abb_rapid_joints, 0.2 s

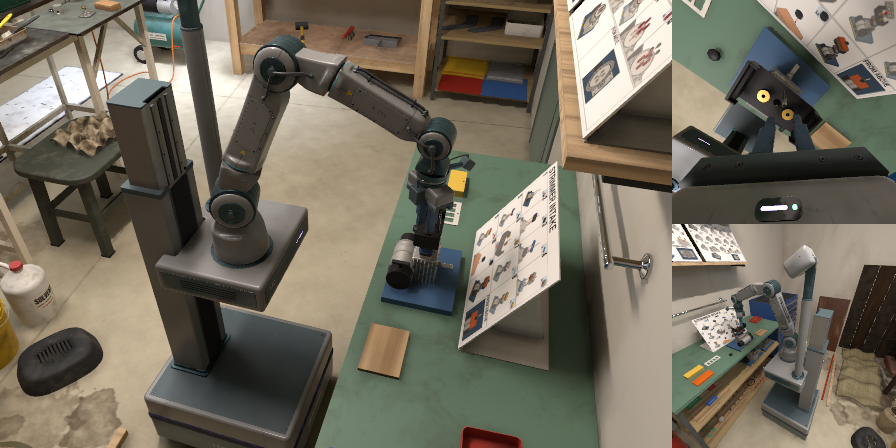R joints -17 16 -18 99 6 66 132, 530 18 195, 0 1 -100, 70 -71 -1, 25. Torso joints 384. Base. Camera 622 -967 987, -23 74 -63, 96 30 0
MoveAbsJ [-16.8,16.0,-18.1,99.4,5.8,65.6,132.4], vmax, fine, tool0;
g_MoveTo 24.8;
Set_torso [384.0];
Set_base [0.0,0.0,0.0];

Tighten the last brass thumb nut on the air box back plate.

MoveAbsJ [-13.1,15.7,-13.5,99.4,4.4,65.5,104.2], vmax, fine, tool0;
Set_base [-0.1,0.1,0.0];
